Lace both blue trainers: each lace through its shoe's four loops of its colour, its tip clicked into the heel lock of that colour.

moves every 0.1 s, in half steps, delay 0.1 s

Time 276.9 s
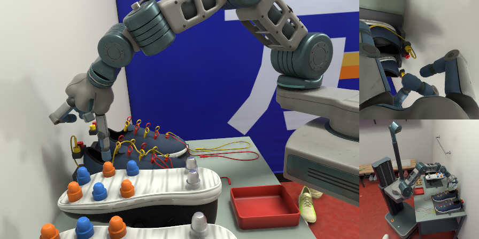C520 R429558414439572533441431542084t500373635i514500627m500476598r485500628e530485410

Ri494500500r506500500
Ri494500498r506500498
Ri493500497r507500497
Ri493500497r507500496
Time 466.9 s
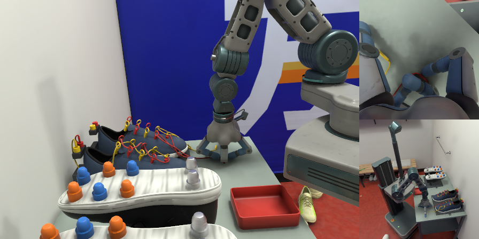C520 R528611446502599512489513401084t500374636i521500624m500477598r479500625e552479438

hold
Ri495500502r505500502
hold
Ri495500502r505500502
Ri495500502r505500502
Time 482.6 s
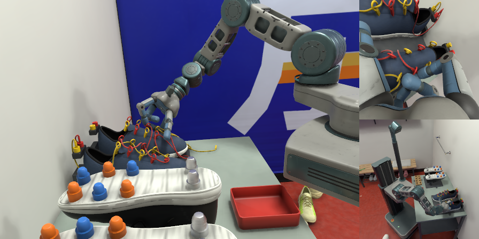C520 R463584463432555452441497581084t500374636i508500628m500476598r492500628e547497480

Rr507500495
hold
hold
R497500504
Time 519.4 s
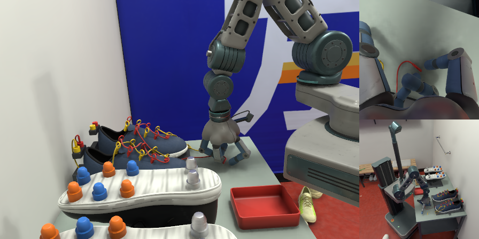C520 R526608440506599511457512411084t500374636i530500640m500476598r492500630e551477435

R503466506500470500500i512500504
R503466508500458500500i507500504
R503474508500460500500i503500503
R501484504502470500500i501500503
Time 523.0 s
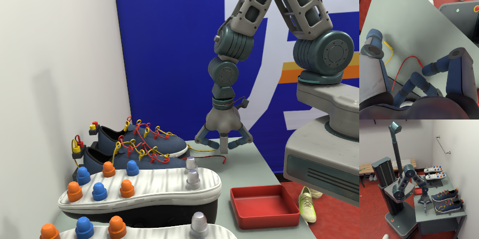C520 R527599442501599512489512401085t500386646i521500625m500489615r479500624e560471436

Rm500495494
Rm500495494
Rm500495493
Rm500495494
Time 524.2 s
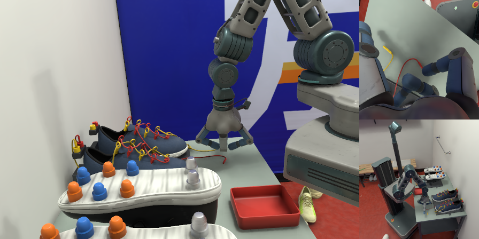C520 R528601443503599512479512403084t500374636i521500625m500477598r479500624e559472437

R510532515500534500500
R505534509500522500500
R503532504
R500526500
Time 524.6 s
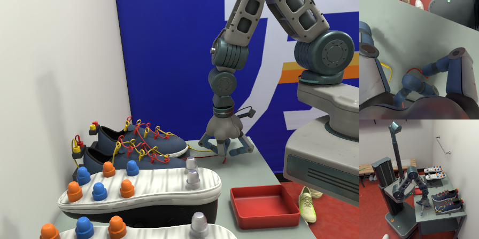C520 R529608446505599511458512410084t500374636i521500625m500477598r479500624e553476438

R500516500
R500508500
hold
hold
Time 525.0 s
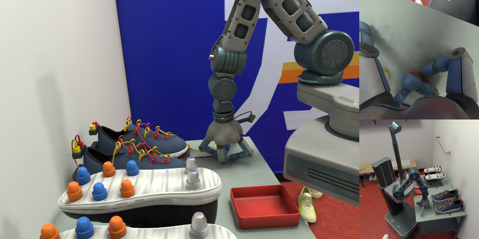C520 R529611446505599511459512410084t500374636i521500625m500477598r479500624e550478438

hold
Ri495500502r505500502
hold
Ri495500502r505500502
Ri495500502r505500502
Ri495500502r505500502
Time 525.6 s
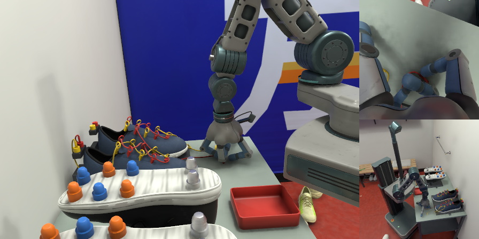C520 R529611446505599511459512410084t500374636i517500627m500477598r483500626e550478438

Ri495500501r505500501
Ri495500501r506500500
Ri495500501r506500499
Ri495500501r506500498
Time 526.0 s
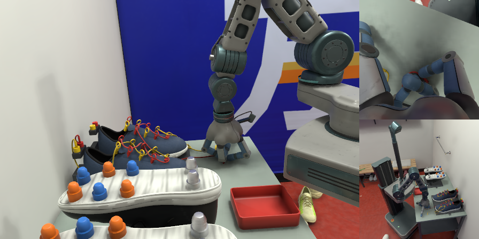C520 R529611446505599511459512410084t500374636i511500628m500477598r489500628e550478438

Ri494500500r507500497
R500502500i494500499r507500497
Rr507500496
R500502500500502500500r507500495
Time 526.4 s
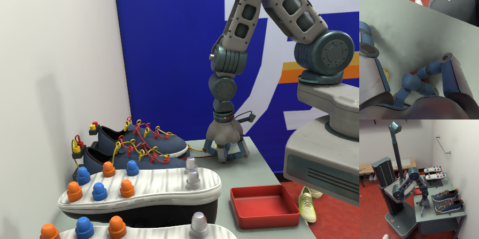C520 R529611446505599511459512410084t500374636i507500629m500477598r492500629e550478438

R500496500500510500500r507500494e510500501
R498486500498520498500
R492468499496536497500
R480452499497550496500
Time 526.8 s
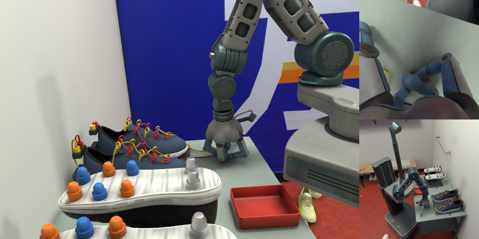C520 R529609446506599510452512413084t500374636i507500631m500477598r492500630e552478439

R456442496495558495500
R430436493493560495500
R412432492492562497500
R402432491492562497500
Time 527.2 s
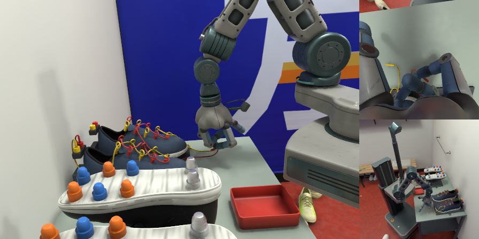C520 R521597444512599503422511438084t500374636i507500631m500477598r492500630e554474441

R401432489492562499500
R401434489492562499500
R400438491492562501500
R400442493494562503500
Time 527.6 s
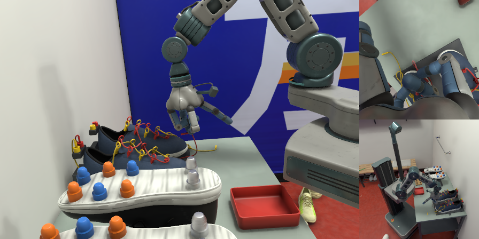C520 R500583442512599492403510479084t500374636i507500631m500477598r492500630e549474443

R400444493494562503500
R402448493492562503500
R409462498493562505500
R423482506493560505500
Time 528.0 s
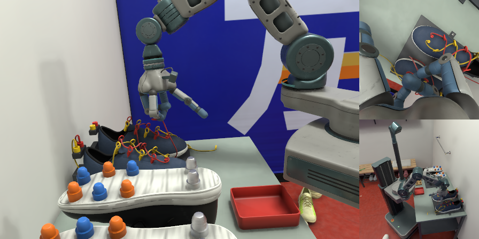C520 R479571440505598483403509524084t500374636i507500631m500477598r492500630e540476444

R447510519495550505500
R470532530495538505500e487516524
R485536538497522504500
R495532542499510504500
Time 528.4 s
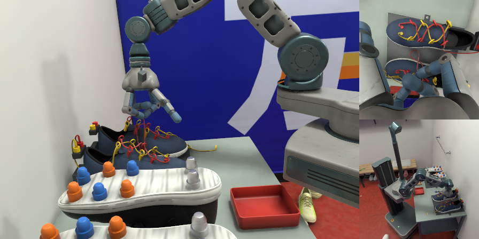C520 R467571443495598480419508558084t500374636i507500631m500477598r492500630e534479446

R491524539
R489514537
R488506529500500500500
R492504517
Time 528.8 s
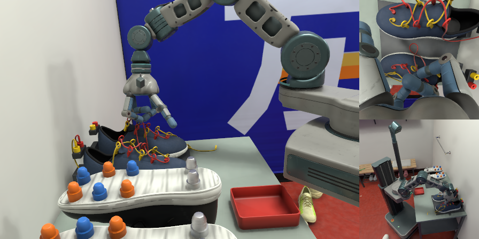C520 R465576451493598480421507561084t500374636i507500631m500477598r492500630e532483451

R495502507
hold
hold
hold
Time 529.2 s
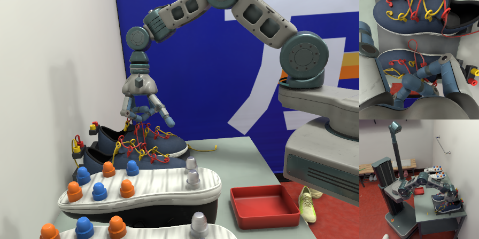C520 R463577454493598480421507561084t500374636i507500631m500477598r492500630e531484452

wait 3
R496500503498502500500i497500498r504500496
R489500507
R482502512498504500500
R480502512498504500500
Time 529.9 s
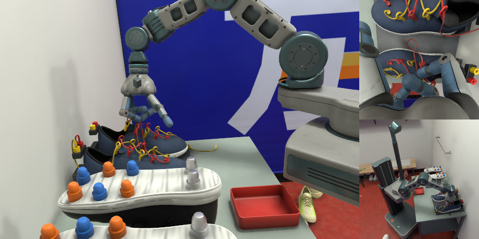C520 R462577455493597479422508562084t500374636i507500631m500477598r492500630e530485452

R482502512
R486500512i498500499r503500498
R488498513501508504500
R489496509504518513500
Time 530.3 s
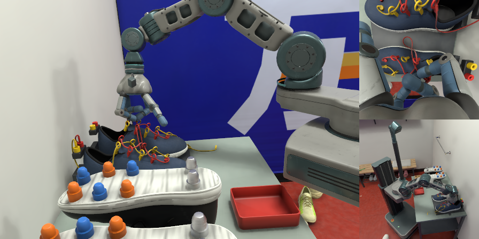C520 R458577457493597478423508563084t500374636i507500631m500477598r492500630e527488454

R489496505510530519500
R491498505515534524500
R491498507517524520500
R493500509518512516500
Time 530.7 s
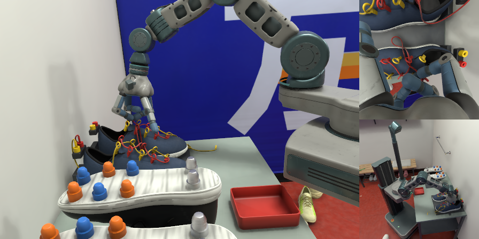C520 R455577459475596489438493578084t500374636i507500631m500477598r492500631e533483451

R493506507517506512500
R496508503513504510500
R496508499507502505500i499500499
R498506498504502503500
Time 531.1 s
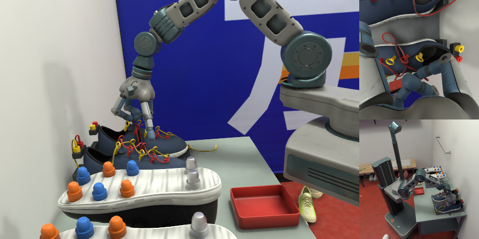C520 R454578460467594500442480579084t500374636i507500631m500477598r492500631e536479447

hold
Rr502500499
hold
R500502500
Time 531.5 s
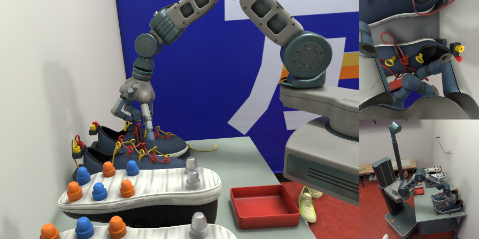C520 R454578460466594501443478579084t500374636i507500631m500477598r492500631e536479446

Ri500500499r496500503
Ri499500500r498500500
Ri500500501
Ri500500501r496500503
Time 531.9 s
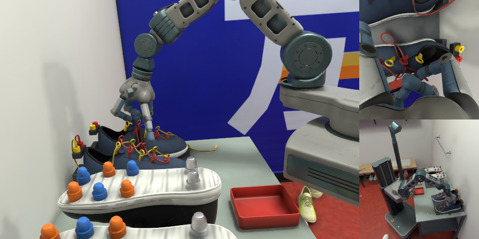C520 R454578460466594501443478579084t500374636i507500631m500477598r492500630e536479446

hold
hold
Rr496500503
hold
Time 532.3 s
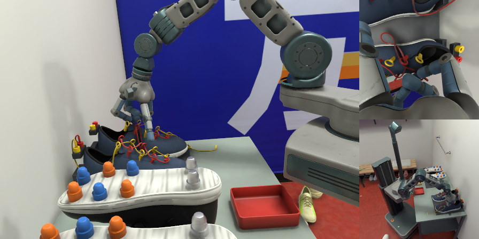C520 R454578460466594501443478579084t500374636i507500632m500477598r491500631e535479446

R500504500500500500500
Ri500500499r496500503
hold
hold
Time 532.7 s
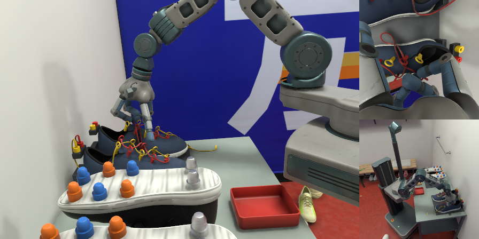C520 R453578460466594502443478579084t500374636i507500632m500477598r490500631e535479446

hold
Rr490500507
R500502500
R500498498r490500507
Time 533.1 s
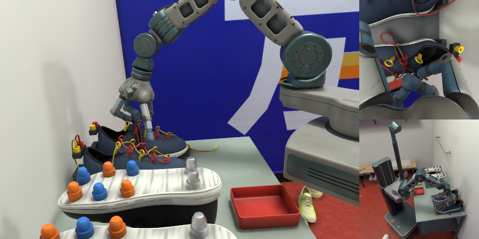C520 R453578460466594502443478579084t500374636i507500631m500477598r488500632e535479446

R503494496r489500507
R508484497r489500507
R512472500498500498500r489500506
R515460508495498493500r488500506
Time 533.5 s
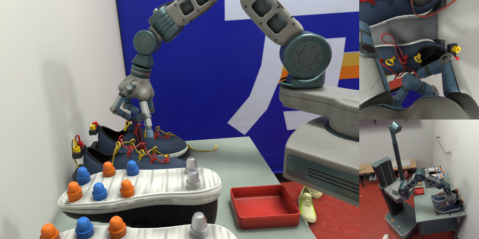C520 R454575459467594501443479579084t500374636i507500631m500477598r479500638e536478445

R512450518491498489500r488500505
R505452525488496486500r488500505
R496460528488496484500r488500504
R491474525492496487500r492500504
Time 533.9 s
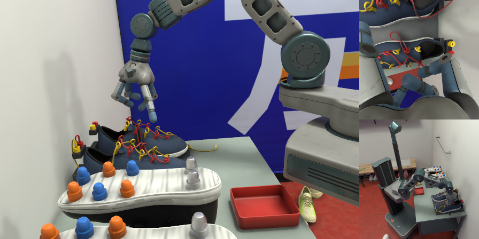C520 R456566463475597494440489579084t500374636i507500631m500477598r465500645e538477448

R490488517495498491500r495500503
R495496507r497500503
Rr497500503
Rr497500503
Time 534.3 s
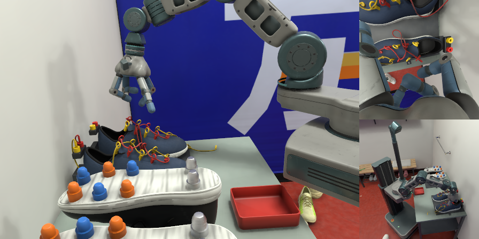C520 R455563466480598491438495578084t500374636i507500631m500477598r456500650e533481451

Rr496500503
Rt500517514i510500495m500510511r512500490
Rt500558530m500534524r523500477
Rt500599527m500539526
Rt500602507i505500497m500530515
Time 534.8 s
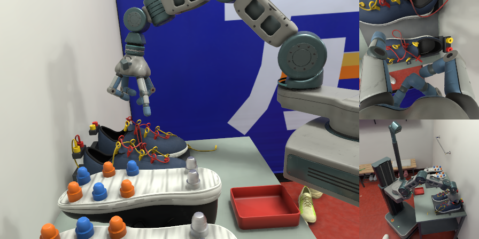C520 R455563466480598491438495578065t500410660i515500627m500494614r471500637e533481451

Rt500564495i502500499m500515506
Rt500528492i504500498m500505500r503500495
Rt500512495i503500499m500506501r502500496
Rt500508497
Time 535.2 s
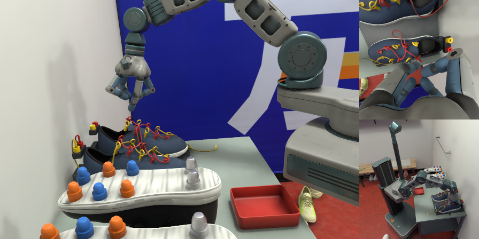C520 R455563466480598491438495578004t500493660i519500625m500516624r478500627e533481451

Rt500505498
Rt500492501m500495502
Rt500492501m500495502
Rt500492501m500495502
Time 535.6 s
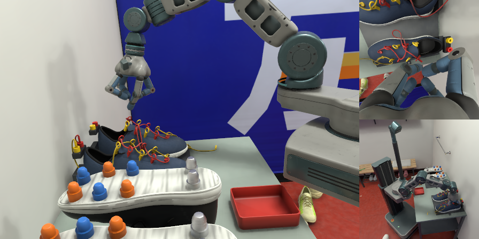C520 R455563466480598491438495578004t500495659i521500624m500518626r479500625e533481451

Rt500475508m500495502
Rt500473508m500495501
Rt500473507m500495501
Rt500472503m500494499
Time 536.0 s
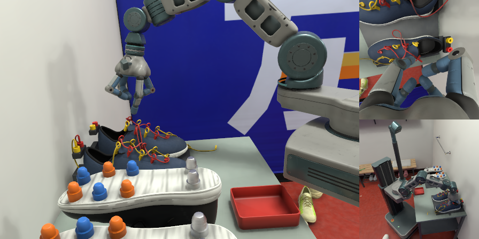C520 R455563466480598491438495578024t500469666i521500624m500512628r479500625e533481451

Rt500472501m500494498
Rt500472498m500493497
Rt500476496m500493497
Rt500478495m500493496
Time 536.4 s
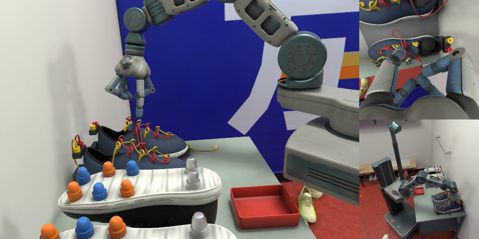C520 R455563466480598491438495578051t500435667i521500624m500505626r479500625e533481451

Rt500478493m500493496
Rt500479492m500493495
Rt500488494m500494500
Rt500484492m500494495
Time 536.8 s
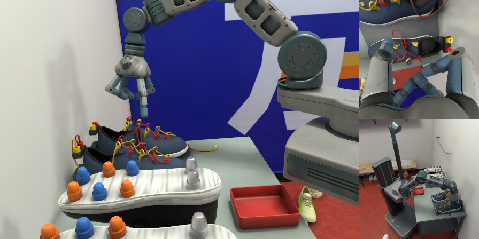C520 R455563466480598491438495578070t500408659i521500624m500496621r479500625e533481451

Rt500480488m500494493
Rt500479487m500494492
Rt500483487m500494493
Rt500486488m500494494
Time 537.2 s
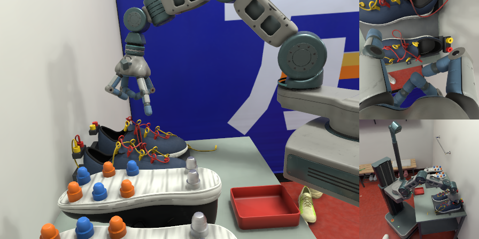C520 R455563466480598491438495578085t500386646i521500624m500489615r479500625e533481451

Rm500495494
Rm500495494
Rm500495494
Rm500495494
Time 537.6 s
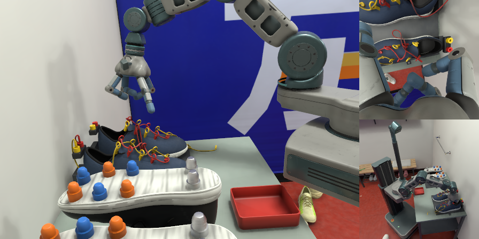C520 R455563466480598491438495578089t500376637i521500624m500483608r479500625e533481451

Rm500495494
Rm500496493
Rm500497495
hold
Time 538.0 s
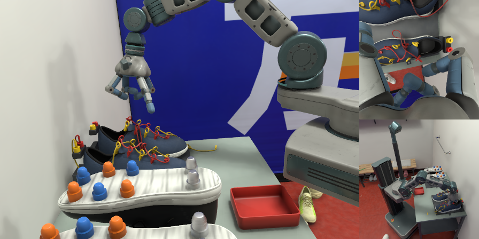C520 R455563466480598491438495578083t500376637i521500624m500478600r479500625e533481451

R498504500
R496510499500498500500
R494520499500496500500
R492526499502496500500
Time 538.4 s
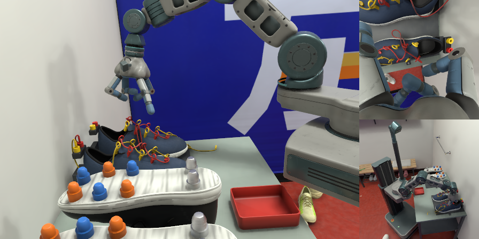C520 R454565466480598491437495578082t500376637i521500624m500477598r479500625e533481451

R490530499504496501500
R490532497504496501500
R490534497502496500500
R490532497502496500500
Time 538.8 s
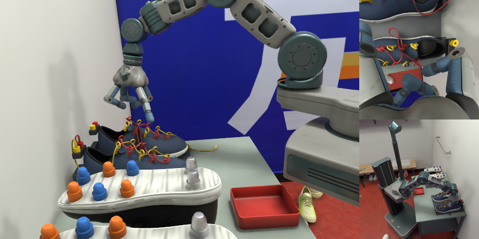C520 R452571465481598492435493576082t500376637i521500624m500477598r479500625e530484451

R492528497502496500500
R492524497
R496520499
R496516499
